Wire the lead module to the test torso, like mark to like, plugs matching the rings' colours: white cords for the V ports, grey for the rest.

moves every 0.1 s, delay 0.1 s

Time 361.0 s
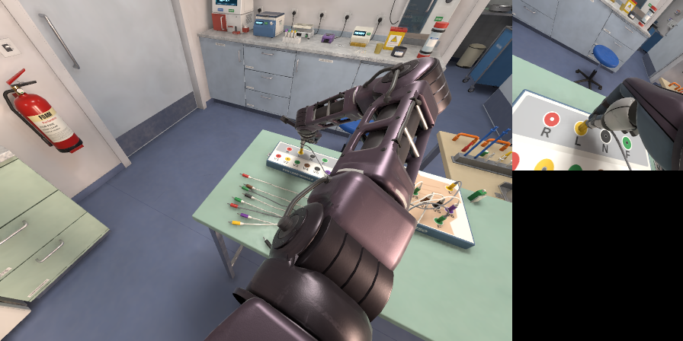C548 R545625395490599511566499575000t512536605i514543605m505537555r492533550l482533545e563541326 E444548

Rm500501499
Rm500501499l500501499
Rr500501499
R498512500
R498507500l500501499
R498502500t504530486i506472484
R499502500t503521491i504480490m500500502r500500501l500500501
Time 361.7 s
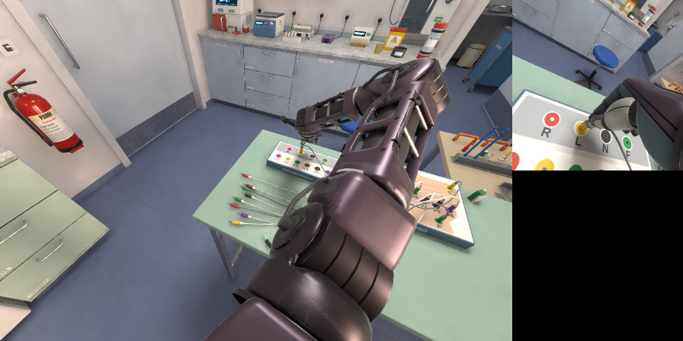C548 R546625395490599511566499575000t512536605i514543605m505538553r492535548l482535543e563541327 E444548

Rt501503497i500497497m500499506r500500503l500499503
Rt501490499i499509500m500499508r500499507l501497505
R499503499t501488499i499512500m500500505l501498506
Rt501488499i498513500m500500502
Rt501494500i499510500m500500502
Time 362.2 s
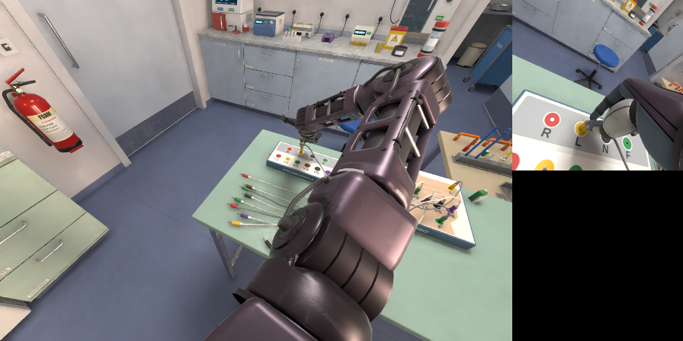C548 R545625394490599509566500575003t513528604i513550605m505537560r492534554l482532549e563541325 E444548

Rt500499500i499502500r500500501
R499497498i500499501
R501491497
R503485496i500498500
R502484497
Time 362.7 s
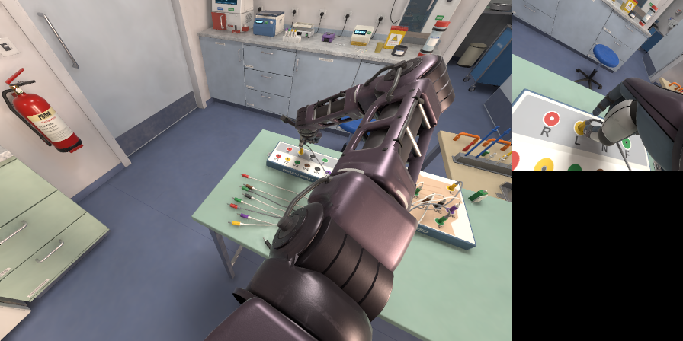C548 R546623393490599509566500575008t513525604i513555606m505537562r492534555l482532550e563538324 E444548

R500486498500499500500
R498485499500497499500
R496483500500493498500
R491483500500489497500
R485485499500484496500
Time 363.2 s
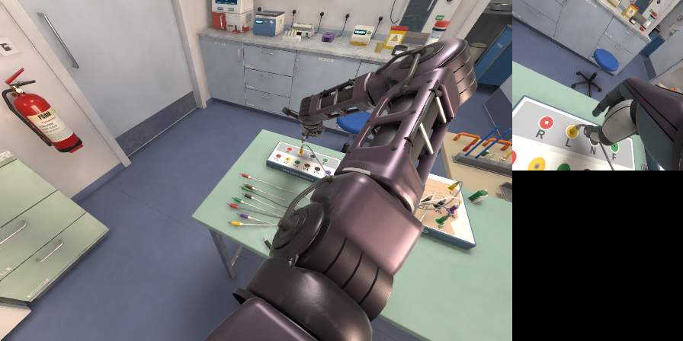C548 R546615393491599509562499578008t513525604i513554605m505537562r492534555l482532550e564534321 E444548

R480489500500479495500
R477494500500475494500
R475498500501470493500
R474499499501467492500
R474500497502467492500
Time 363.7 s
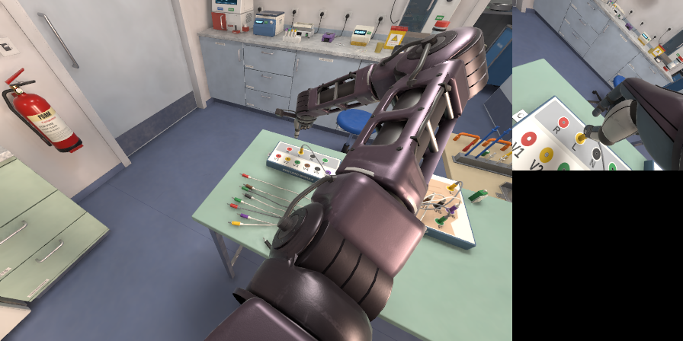C548 R536611393498600507525494597008t513525604i513554605m505537562r492534555l482532550e564531320 E444548

R475499495503467492500
R475500494504467493500
R476500493504466493500
R476500491505467493500
R477500490506467493500
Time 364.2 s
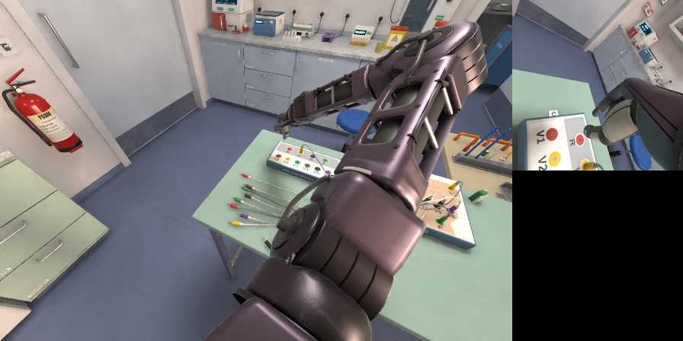C548 R523611391506599514462489592008t513525604i513554605m505537562r492534555l482532550e562529321 E444548

R478500489506467494500
R478500489507467495500
R478500488507467495500
R479502487508467495500
R479503486508467496500
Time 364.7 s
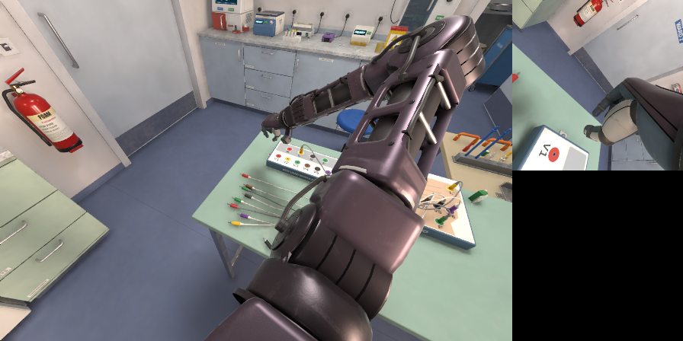C548 R511611386504595530415488551008t513525604i513554605m505537562r492534555l482532550e560528322 E444548

R480504486508467498500
R482506487509467498500
R483509487510467499500
R485511487510467500500
R486513487509467500500
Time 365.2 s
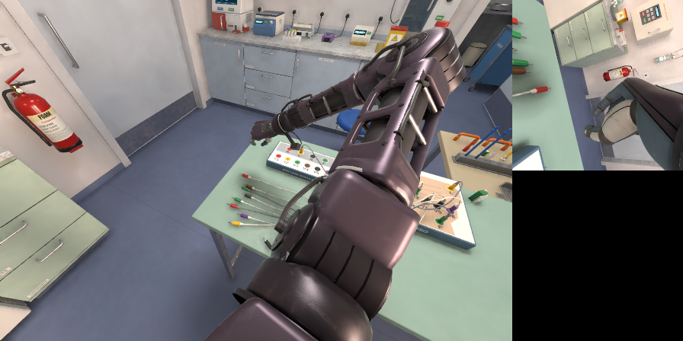C548 R500613379486589544401489489008t513525604i513554605m505537562r492534555l482532550e560533325 E444548

R488516487510467501500
R490518488510468502500
R492519489509468503500
R493519490508469504500
R494519491507472504500
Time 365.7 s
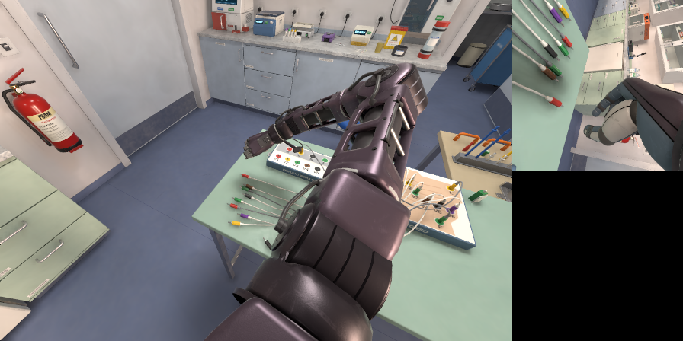C548 R493622373456580541427495432008t513525604i513554605m505537562r492534555l482532550e558546330 E444548

R494517491507475504500
R494515492505480504500
R495513493504485503500
R495512493503490502500
R496509494502494501500
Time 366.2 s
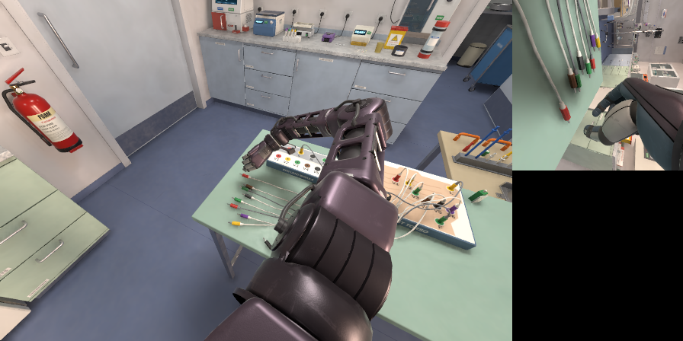C548 R490631368435572526462499407008t513525604i513554605m505537562r492534555l482532550e554562332 E444548

R497505496
hold
hold
hold
R499510502500506500500
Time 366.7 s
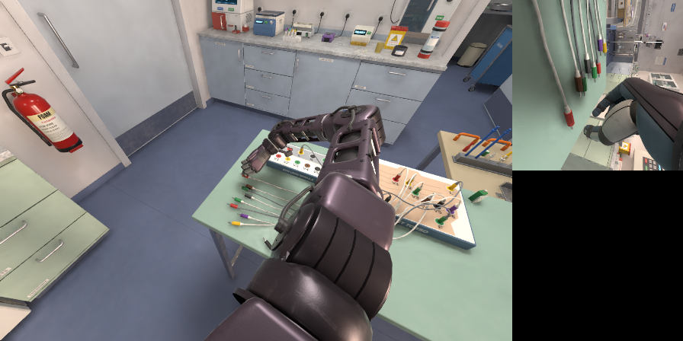C548 R489634367433571524467501406008t513525604i513554605m505537562r492534555l482532550e553564333 E444548

R499521505500511500500
R499521503500509500500
R499516501500505500500
R500509499
hold
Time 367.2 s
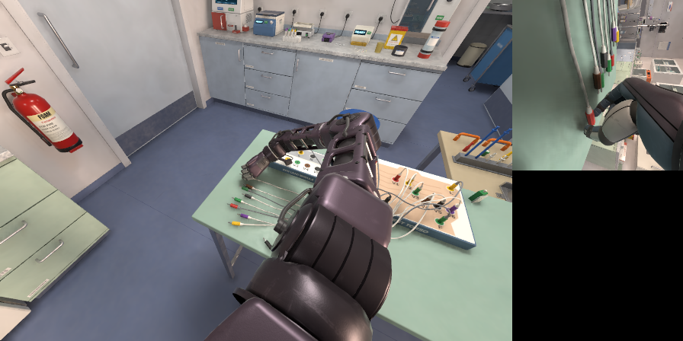C548 R489642369437571532456500410008t513525604i513554605m505537562r492534555l482532550e553569332 E444548

hold
Rt500504500i500496500
hold
Ri500495500
R499500500t500504500i501494500
Rt500504500i501494500
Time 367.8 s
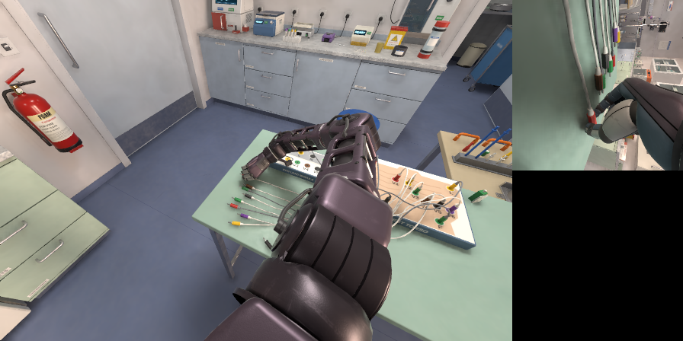C548 R489642369437571532456500410004t512528604i513552606m505537562r492534555l482532550e553569333 E444548

Rt501500500i500497499
Rt501504498i501493497
Rt501509497i502489496m500500497r500500498l500500498
Rt501511496i502489496
R500495499r500500497l501500498
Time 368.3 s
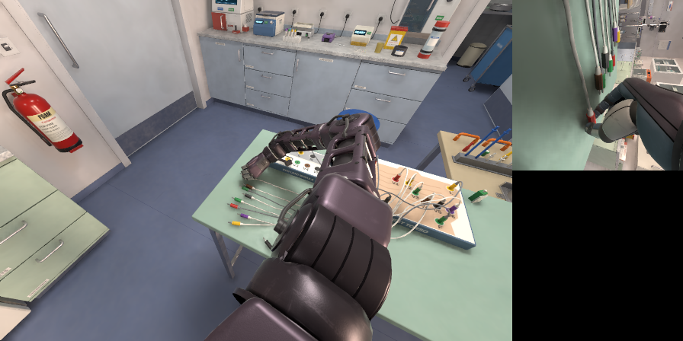C548 R489642369437571531456500410002t513529604i513549605m505537562r492534555l482532550e553569333 E444548

R500488499m500500497l501500498
R499480499t501507498i501493497r500500498
R499476499t500504499i500495499m500500497r500500498l500500498
R499484499
Ri501495499r500501499l500501499
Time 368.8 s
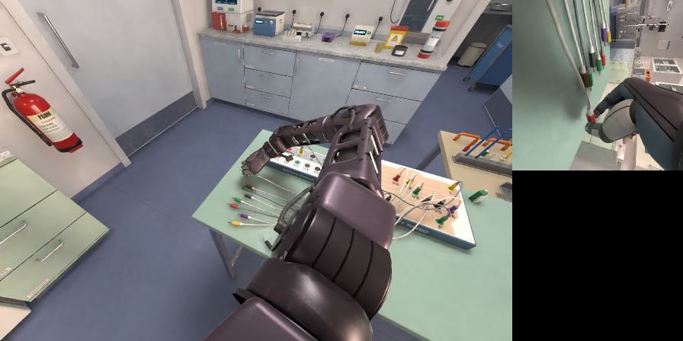C548 R489635369437571532456501410001t513529604i513549605m506537557r492534551l483533547e554563332 E444548

hold
hold
hold
R501494500498502499500t501506498i501493497m500500501
R502488502496505499500t501510497i501490496m500500499r499501499l500501499
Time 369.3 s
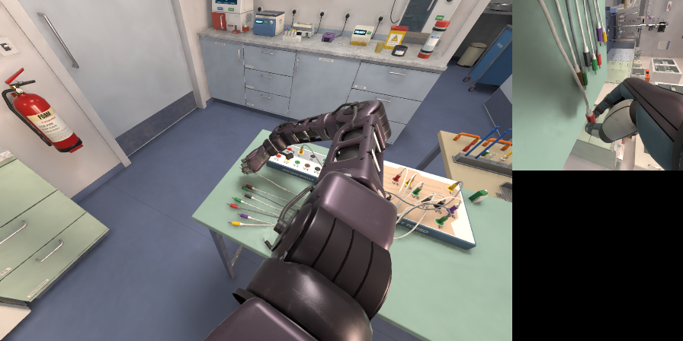C548 R489634369437571531455500410002t512529604i513549606m506537556r492534551l483533546e555561332 E444548

R502485504494509498500m500501498r499501498
R502483505491514497500m500500498l500500498
R503480506487520497500m500500498r500501498l500500498
R504478507483524497500m500500498r500501498
R504477507481527497500
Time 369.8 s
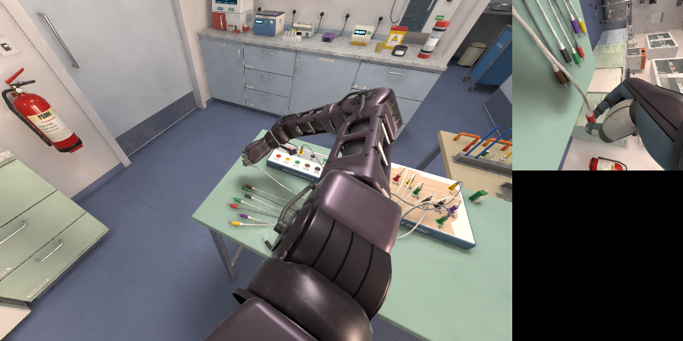C548 R491626371447578533437490423001t512529604i513549605m506537555r491535549l482534544e556554331 E444548

R504478508480528498500
R506478510479529499500t502511496i502490496l500501500
R508480511479528500500t502510497i502491497
R511482512479529501500t502511497i502490497
R514486513480529502500t501510497i501491497
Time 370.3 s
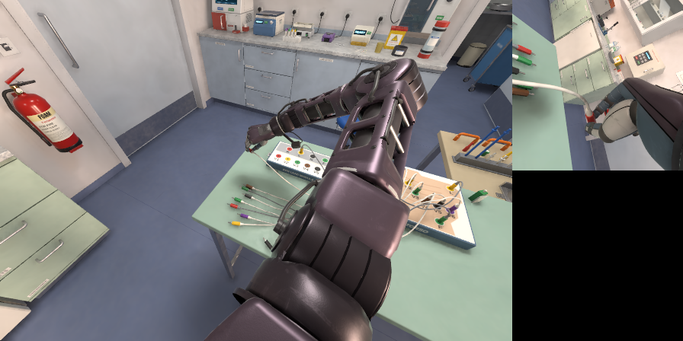C548 R495615376465591523408472472001t513529604i514549605m506537553r491536547l482535543e557542329 E444548

R516491513480529503500i501490497
R519494514480529504500
R520497514480529506500
R520499513481528507500
R522500512481528508500
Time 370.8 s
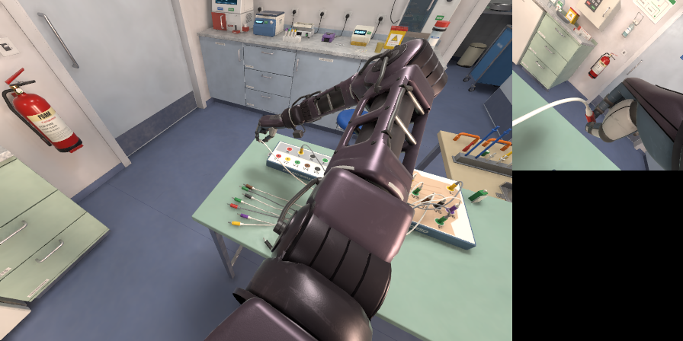C548 R504611383466594505413467535001t512530604i513549606m506537553r491536547l482535543e558536327 E444548

R522500509481528509500
R523500506482529510500
R524501504483529510500
R522505502483528512500
R520509501484528513500
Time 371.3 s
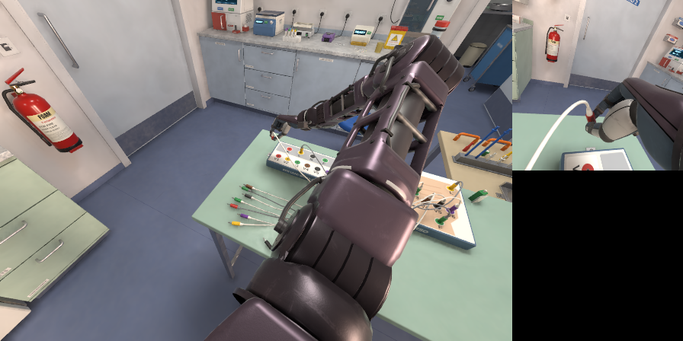C548 R516611388450586495451476584001t512530604i513549606m506537553r491536547l482535543e560534324 E444548

R514514500485527513500
R507516500487524512500
R503517499490519510500
R500515498493515507500
R499513498496510504500
